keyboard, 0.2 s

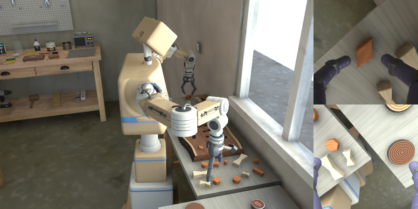R 223 828 1008, 0 100 0, -50 0 -86, 126, tips 0 -74 146, 0 74 147. L 215 947 2070, 0 100 0, 90 0 -43, 44, tips 0 31 146, 0 -30 147. Base. Camera 996, -2 45 89, 100 4 0

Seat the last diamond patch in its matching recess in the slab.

L> a1 f11 s1 x11 thumb 0 -6 0 index 0 6 0
